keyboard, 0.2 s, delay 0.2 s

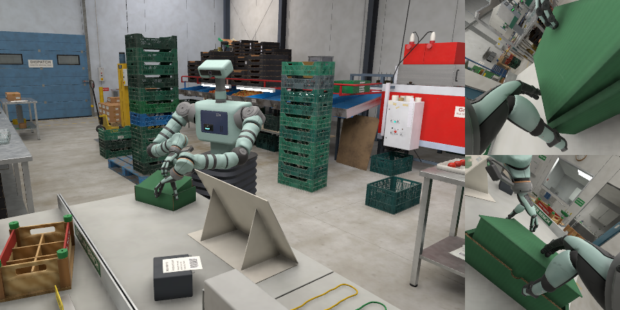R -312 538 1772, 6 96 -26, -53 -19 -83, 67, tips 12 0 105, 17 79 105, 4 81 105. L -299 587 1578, -5 100 -7, 94 2 -33, 81, tips 12 11 103, 18 -90 104, 4 -89 105. Base. Camera 655, 0 24 97, 100 -1 0

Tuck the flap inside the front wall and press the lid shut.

R> d1 f3 i1 x1 L> x1
